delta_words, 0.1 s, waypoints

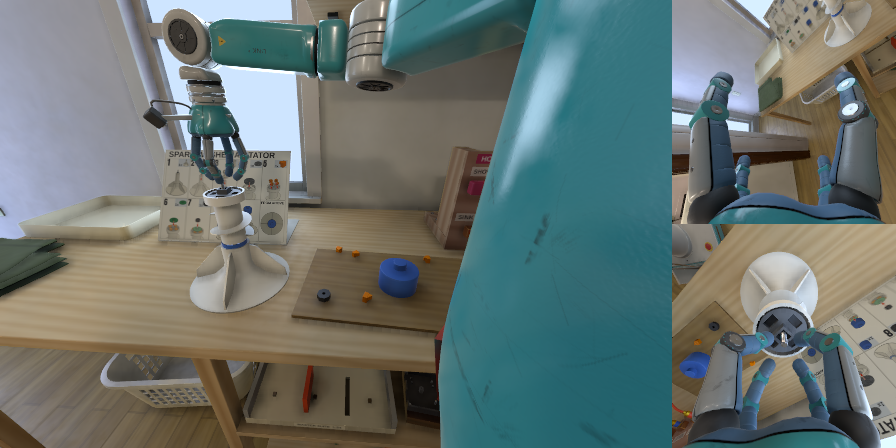R -230 108 458, -3 100 4, -6 -5 100, 34, tips 0 -24 123, 23 0 123, 0 23 123, -23 0 123. L -396 -87 -135, -29 48 83, 96 15 25, 126, tips 0 73 123, 73 0 123, 0 -73 123, -73 0 123. Base. Head -57 26. Camera 370, 0 43 90, 100 0 0

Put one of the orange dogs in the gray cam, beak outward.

R right 80 away 40 tipaway 11 ccw 2 tipleft 9 open 4t500498500i502500500m500503500r498500500 L right 1 up 1 tipaway 0 B501500500 E502500
